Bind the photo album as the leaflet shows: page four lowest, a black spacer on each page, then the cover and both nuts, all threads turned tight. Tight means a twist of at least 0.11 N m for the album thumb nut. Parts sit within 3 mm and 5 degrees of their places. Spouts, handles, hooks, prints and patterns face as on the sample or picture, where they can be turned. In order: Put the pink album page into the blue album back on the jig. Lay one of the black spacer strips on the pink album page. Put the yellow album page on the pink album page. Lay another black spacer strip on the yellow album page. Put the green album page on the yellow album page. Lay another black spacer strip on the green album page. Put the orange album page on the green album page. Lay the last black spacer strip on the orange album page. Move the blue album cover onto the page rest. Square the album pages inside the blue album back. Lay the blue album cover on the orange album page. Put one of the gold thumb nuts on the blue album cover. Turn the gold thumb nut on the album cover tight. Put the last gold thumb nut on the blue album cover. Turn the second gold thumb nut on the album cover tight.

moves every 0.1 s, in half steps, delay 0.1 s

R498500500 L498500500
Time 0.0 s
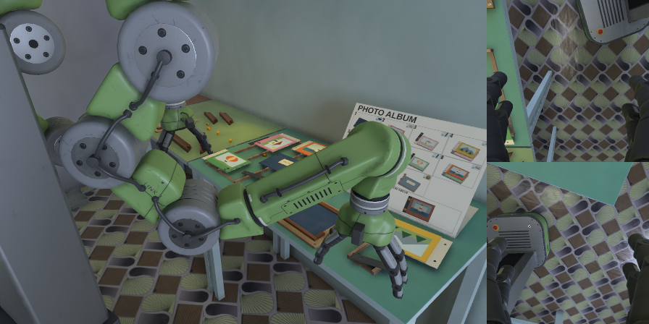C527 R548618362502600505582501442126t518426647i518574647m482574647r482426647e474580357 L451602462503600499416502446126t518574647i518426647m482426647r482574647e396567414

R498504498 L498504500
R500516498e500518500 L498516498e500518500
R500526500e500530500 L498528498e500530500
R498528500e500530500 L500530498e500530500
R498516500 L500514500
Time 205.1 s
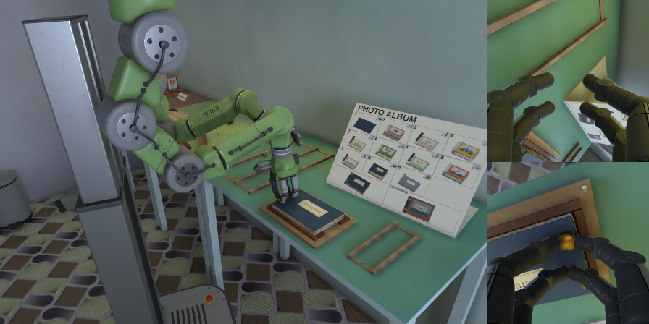C527 R526642462508600502476500597013t519485645i518514646m482505642r482495642e456590420 L539627522568573505572432517031t518523646i518477646m482477646r482523647e423603513

R496498482500610500500
R492498485500610500500
R491498487500604500500
R489498491500586500500
R491498493500560500500t500516493i501476489m500486493r500514493
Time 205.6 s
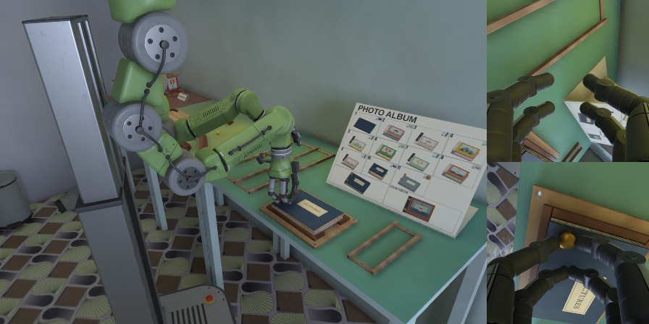C527 R525642458506600495565500576013t518485645i518514646m482505642r482495642e457593421 L539627522568573505572432517031t518523646i518477646m482477646r482523647e423603513

R496498496500530500500t500515494i501478490m500488494r500512494
Ri501476489m500487493r500513493
Rt500518492i501474487m500484492r500516492
Rt500520491i501471485m500481490r500519490
Rt500514495i501480492m500487494r500513494 L498498500500498500500
Rt500503499i500495499m500497499r500503499 L496498502494494501500
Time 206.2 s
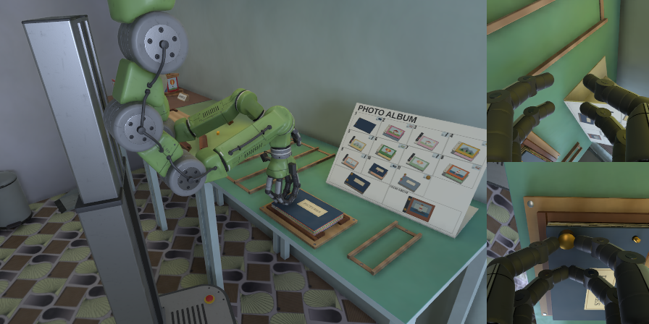C527 R524642458505600494579500562013t517485646i518514646m482505642r482495643e457593421 L539627522568573505572432517031t518523646i518477646m482477646r482523647e423603513

R498498498t500499500i500501500m500501500r500499500 L493500507486484503500
Rt501499500i500501500m500501500r500499500 L490500515475470507500
R498498498t501498499i500502499m500502499r500498499 L486500524465456510500
R498496500t500498499i500502499m500502499r500498499 L483500530455444513500
R498492500t500494500i500506500m500509501r500491501 L479500534449432515500
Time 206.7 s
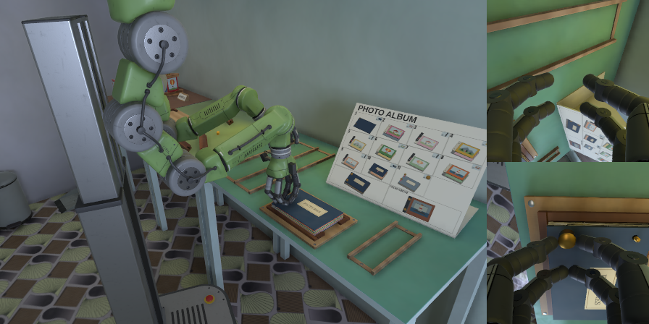C527 R524642458505600494579500562019t518482646i518517646m482508643r482493643e457593421 L537627526563578506567443548031t518523646i518477646m482477646r482523647e425603513

R498486500t500496501m500511503r500488503 L478502537450424517500
R504478496500502498500m500511504r500488504 L478502537452422517500
R521470490499502494500m500508502 L478504537454420517500
R544464479499502490500m500505501r500495501 L478504537455418517500
R567466469498502484500 L480504536459416516500
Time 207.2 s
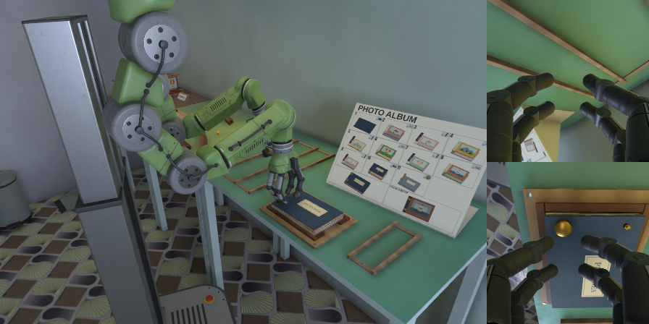C527 R527637456508599493579498561029t518478647i518522646m482520646r482480646e458592421 L531628536547588506519483597031t518523646i518477646m482477646r482523647e431603515

R584468461500504478500r500498500 L480506536463414516500
R592472452500504476500 L480508536465412516500
R589472446499504474500t500499500 L478508537469412515500
R584476439499504472500e516500496 L478508539473410515500
R579480431499504472500 L478510537477410514500
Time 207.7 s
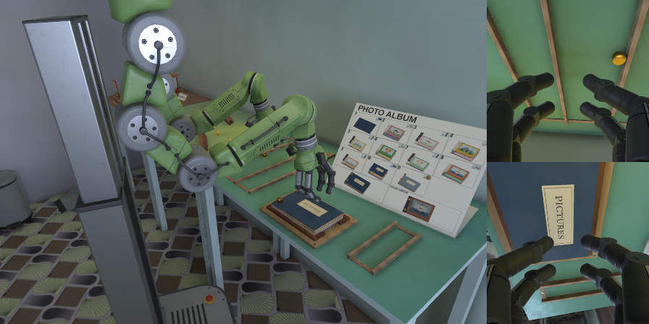C527 R550629446526596493579483559029t518477647i518522646m482522646r482477646e465592423 L525631545530595507445511583031t518523646i518477646m482477646r482523647e439602518

R575486424499504470500 L478510537479408514500
R570488418499504470500 L478512537483408514500
R565492413501504470500 L478512539485408514500
R559496407501504470500 L478514537490408515500
R550500404501504470500 L478514537493408515500
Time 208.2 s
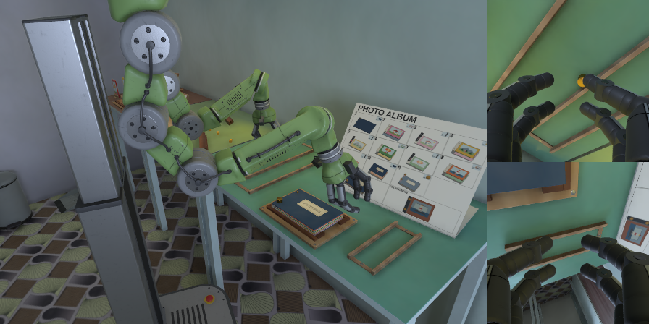C527 R570626425549587492574463556030t518477647i518522646m482522646r482477646e466594421 L519634555511599507401510513031t518523646i518477646m482477646r482523647e445600521

R545500407501504470500 L479514534497412512500
R534504418501504474500 L481512530499424510500
R523504435500502480500 L484508524501440508500
R514504456501502486500 L490506515503460506500
R507500473 L493504511502476504500
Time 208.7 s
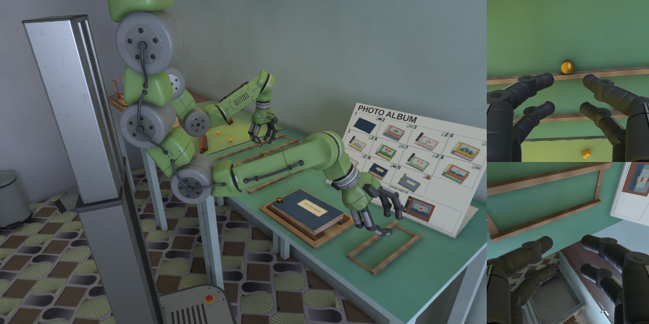C527 R581626405566575492566447553030t518477647i518522646m482522646r482477646e465596418 L514637563496600508415501448031t518523646i518477646m482477646r482523647e450598525

R501500488500500496500
hold
L498498498500500500500
hold
hold
hold
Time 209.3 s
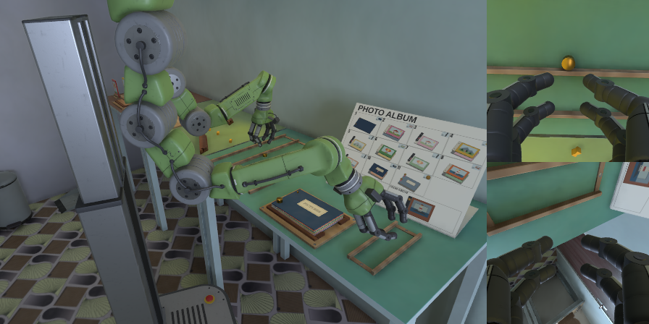C527 R582627403568573492565446553030t518477647i518522646m482522646r482477646e464597417 L514638563494599508419500442031t518523646i518477646m482477646r482523647e451598526

hold
hold
L500498498
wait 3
L498506500t500498500i500502500m500502500r500498500
L498516500t500497500i500505499m500505499r500495499
L498532500t500499500i500502500m500502500r500499500
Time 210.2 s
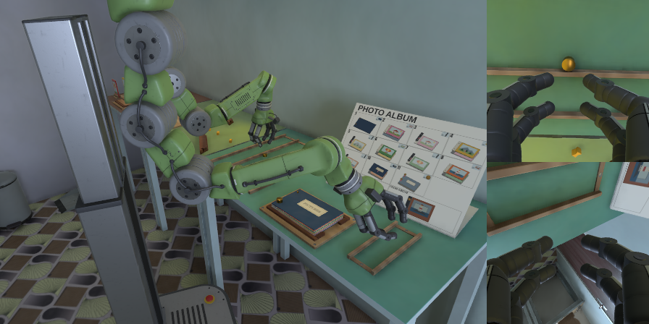C527 R582627403568573492565446553030t518477647i518522646m482522646r482477646e464597417 L514638563494599508419500442030t518523646i518477646m482477646r482522647e451598526

L498542500t500498499i500504499m500504499r500496499
L496542500t500500501i500499501m500499501r500501501
L496534500t500500501
R498500500 L498524500
L498516498t500497500i500503500m500502500r500497500
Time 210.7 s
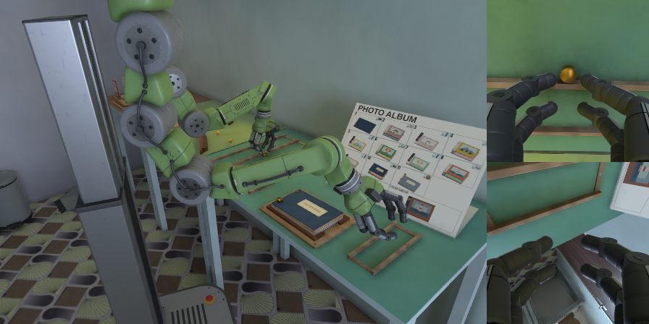C527 R582627403568573492565446553030t518477647i518522646m482522646r482477646e464597417 L514648563494599508419500442026t518521647i518480647m482480647r482520647e449599525

L498508498t500494500i500506500m500505500r500494500
Lt500494500m500506500
L498500500t500495500i500505500m500505500r500495500
Lt500497498i500505498m500503498r500496498
Lt500493497i500511496m500508496r500491496
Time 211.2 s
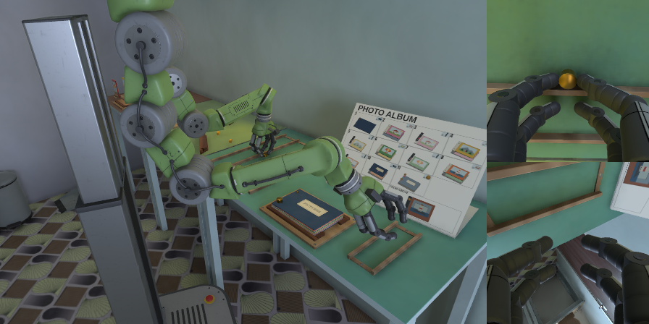C527 R582627403568573492565446553030t518477647i518522646m482522646r482477646e464597417 L514650563494599508419500442017t518516647i518483647m482485647r482515647e449599525

Lt500489495i500517493m500513494r500486494
L498498500i500517493m500512495r500487494
L498490500t500488495i500517493m500509497r500491496
L498478498i500517493
L498458498
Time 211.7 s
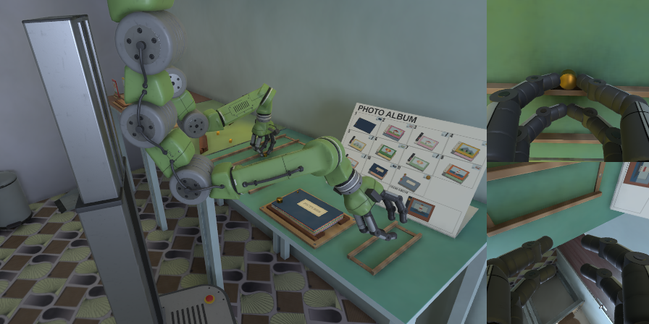C527 R582627403568573492565446553030t518477647i518522646m482522646r482477646e464597417 L514650563494600508419500442015t518515646i518485646m482493643r482505643e449599525

L501442492
L508438465500504500500
L515444432500508500500
L521460409500512500500
L524472399498512500500
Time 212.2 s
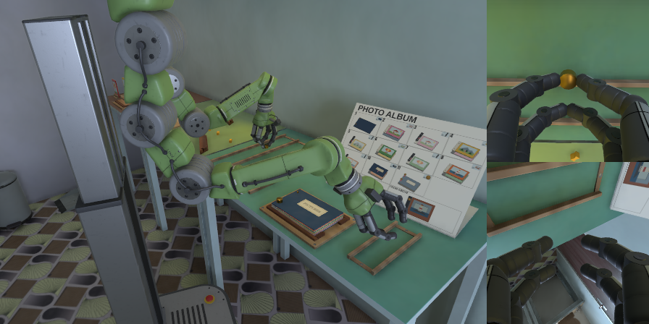C527 R582627403568573492565446553030t518477647i518522646m482522646r482477646e464597417 L516637557495599509417501444015t518515646i518485646m482494643r482505643e451598523

L523484395498512502500
L525488393498512500500
L523494395500512500500
L523498395500512500500
L523502395498512500500
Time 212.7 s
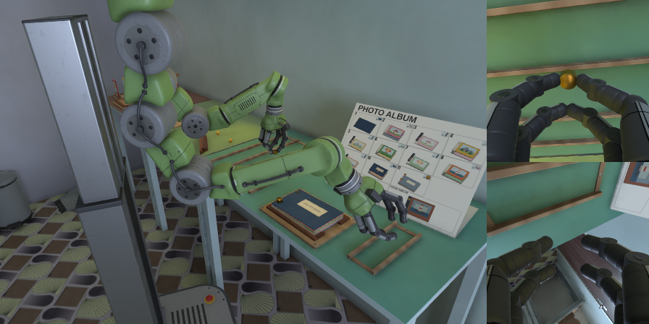C527 R582627403568573492565446553030t518477647i518522646m482522646r482477646e464597417 L523632530496599509411500453015t518515646i518485646m482494643r482505643e453596516

L523504393498514500500
L523508395498514498500
L523512395498512498500
L523512397498512500500
L522514401498512500500
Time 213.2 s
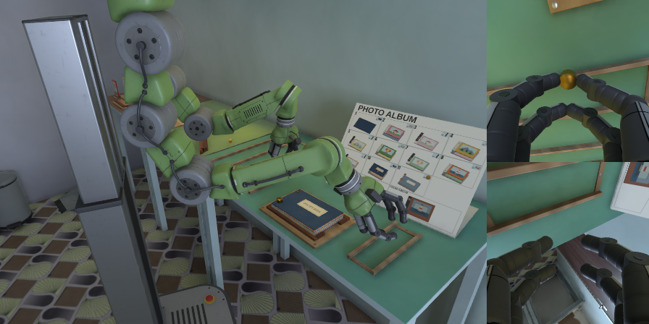C527 R582627403568573492565446553030t518477647i518522646m482522646r482477646e464597417 L530634502496599510407500464015t518515646i518485646m482494643r482505643e459595508

L519514416498510498500
L515512432498508498500
L509506455498506498500
L503504474
L501500490
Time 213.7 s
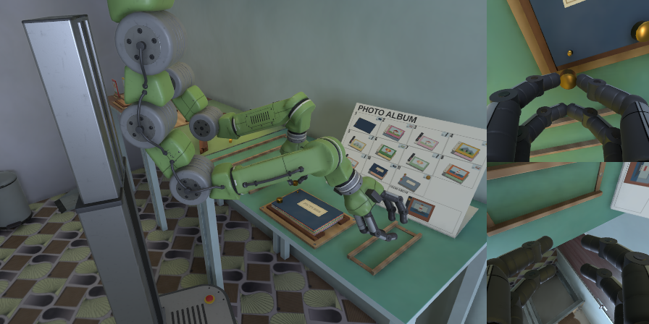C527 R582627402568573492565446553030t518477647i518522646m482522646r482477646e464597417 L535638482497599510404500472015t518515646i518485646m482494643r482505643e466592500

hold
hold
hold
hold
hold
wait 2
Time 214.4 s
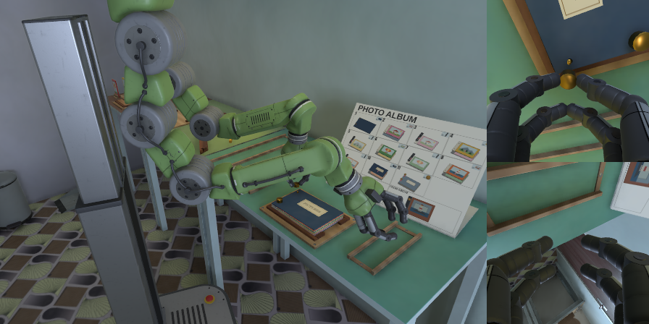C527 R582627402568573492565446553030t518477647i518522646m482522646r482477646e464597417 L536638480497600509404500472015t518515646i518485646m482494643r482505643e466592500

L500500496
L501502490
L503504486
L503502486
L501502492
L498502498
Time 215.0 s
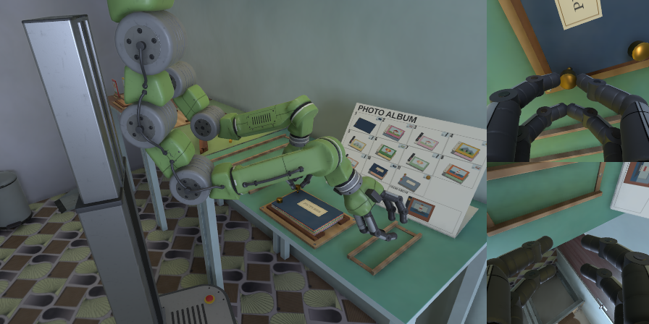C527 R582627402568573492565446553030t518477647i518522646m482522646r482477646e464597417 L537639478497599510404500472015t518515646i518485646m482494643r482505643e467591498

L496506500
L498508500
L498510502
L498508502
L496506502
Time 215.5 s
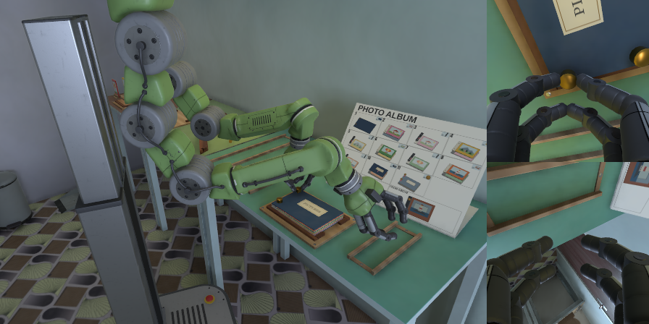C527 R582627402568573492565446553030t518477647i518522646m482522646r482477646e464597417 L537641477497600509404500472015t518515646i518485646m482494643r482505643e467591498

L496506502
hold
hold
L500502504500522500500
L504500504500546500500
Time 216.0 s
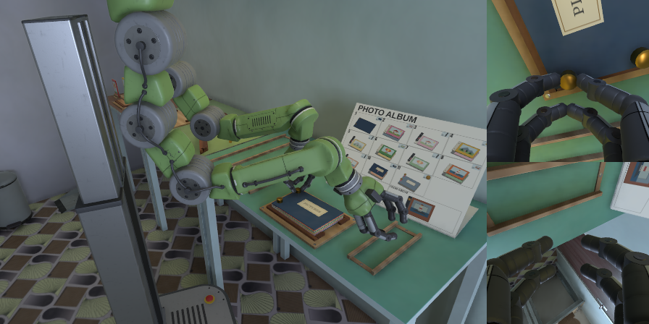C527 R582627402568573492565446553030t518477647i518522646m482522646r482477646e464597417 L537642477497600509404500472014t518515646i518485646m482494643r482505643e467591498

L508500503500572500500
L510500501500592500500
L510500499498602500500
L510500497498604500500
L510500495500606500500
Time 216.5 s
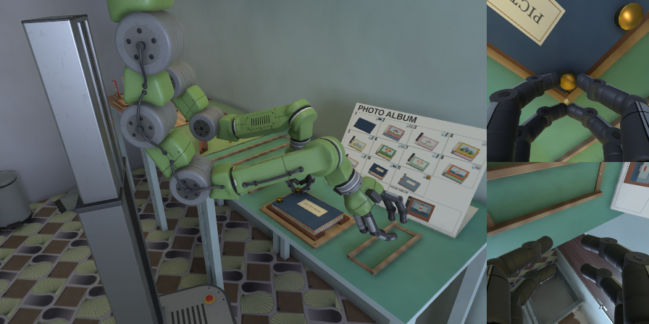C527 R582627402568573492565446553030t518477647i518522646m482522646r482477646e464597417 L539642477503600508407500536014t518515646i518485646m482494643r482505643e466591499

L507500491500606498500
L505500489500604498500
L503500490500604500500
L501500490500604500500
L499500488500604500500
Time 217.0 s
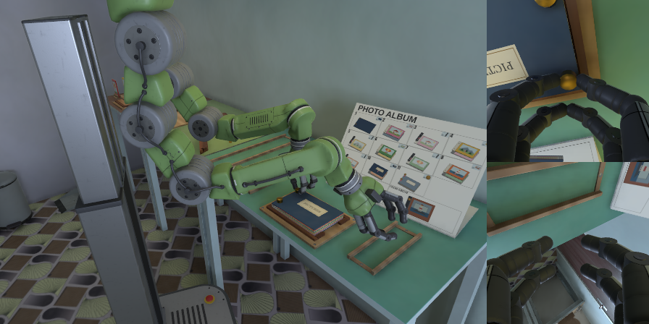C527 R582627402568573492565446553030t518477647i518522646m482522646r482477646e464597417 L542642474508600502474500597014t518515646i518485646m482494643r482505643e465592499

L495500488500604498500
L493498489500604498500
L491498491500604500500
L489500491500604500500
L487500493500606500500
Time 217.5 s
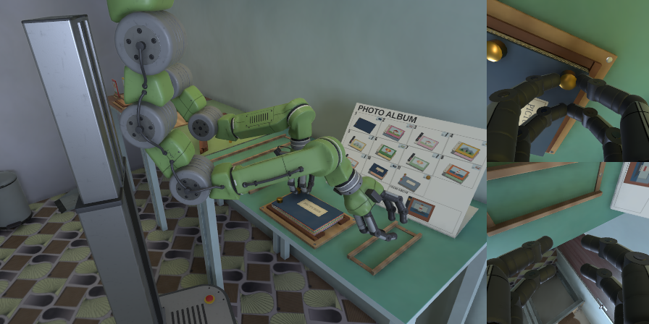C527 R582627402568573492565446553030t518477647i518522646m482522646r482477646e464597417 L541642471507600495562500579014t518515646i518485646m482494643r482505643e465591500

L485500495500606498500
L486500497500604498500
L484500502500604500500
L484500504500606500500
L485500506500606500500
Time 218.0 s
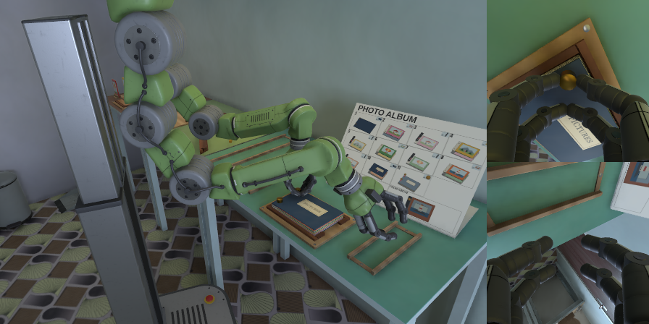C527 R582627402568573492565446553030t518477647i518522646m482522646r482477646e464597417 L538642469500600492600500497014t518515646i518485646m482494643r482505643e466590500

L485500508500606500500
L487500509500604500500e504498498
L489500511500604500500e504500498
L491500513500604500500e502498498
L493498515500604500500e504494498
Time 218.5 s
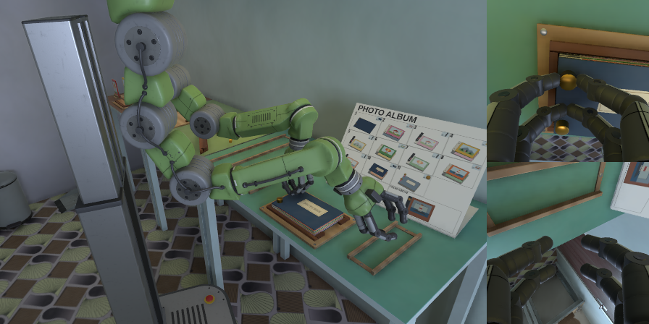C527 R582627402568573492565446553030t518477647i518522646m482522646r482477646e464597417 L534642471493600496557500418014t518515646i518485646m482494643r482505643e466590499

L496500517500606500500
L498500516500606500500
L502500516500602500500
L501500512500584500500
L501500510500560500500t500491497i500513495m500505498r500495498
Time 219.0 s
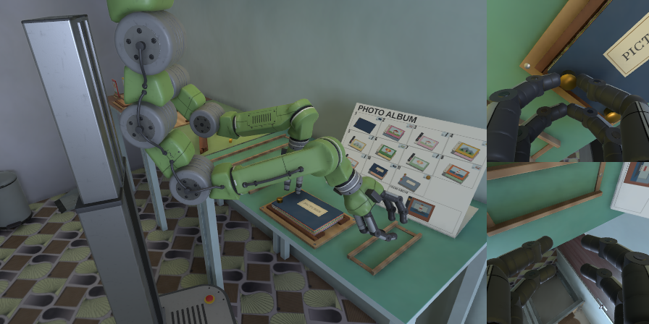C527 R582627402568573492565446553030t518477647i518522646m482522646r482477646e464597417 L534642475492600503468500405014t518515646i518485646m482494643r482505643e467588499

L501498506500534500500t500497499i500505498m500502499r500498499
L498496504500508500500t500501500i500499500m500499500r500501500
L496496500500478500500t500501500r500501500
L494496497500452500500t500501500i500498500m500498500r500502500
L493496491500422500500t500502500i500497500m500497500r500502500
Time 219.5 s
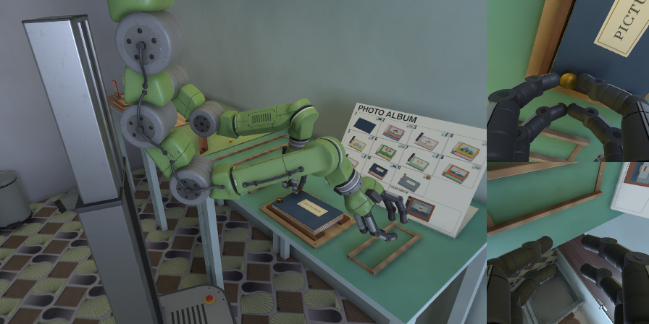C527 R582627402568573492565446553030t518477647i518522646m482522646r482477646e464597417 L534642475493600504452500412018t518518647i518484646m482492643r482507643e466588499

L495498486500400500500t500503499i500496500m500496500r500503500
L499498486500390500500i500498500m500497500
L501498486500386500500t500501500i500499500m500493502r500508502
L503498486500386498500i500499500m500493502r500509502
L505498487500386498500m500493502r500508502
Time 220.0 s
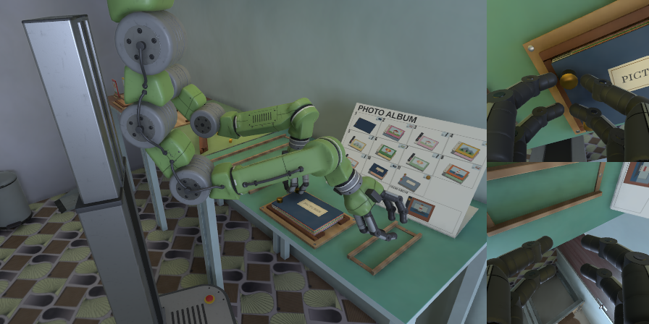C527 R582627402568573492565446553030t518477647i518522646m482522646r482477646e464597417 L534642472492600498530501405024t518521646i518480646m482488644r482511644e467589499

L507498489500386500500m500495502r500505502
L509498493498386500500r500503501
L514500495498386500500m500498501r500502501
L514500499500386500500
L514498501500384500500
